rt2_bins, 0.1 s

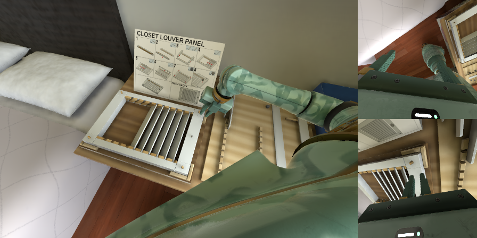R 399 -306 881, 22 22 -95, -68 -66 -31, 15. L 392 413 1248, 0 0 -100, 0 -100 0, 110. Base. Head -28 56. Camera 118 -33 1394, 49 -26 -83, -47 -88 0

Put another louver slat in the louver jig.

0 125 109 128 120 135 128 221 128 128 128 128 128 128 0 128 128 128 128 128
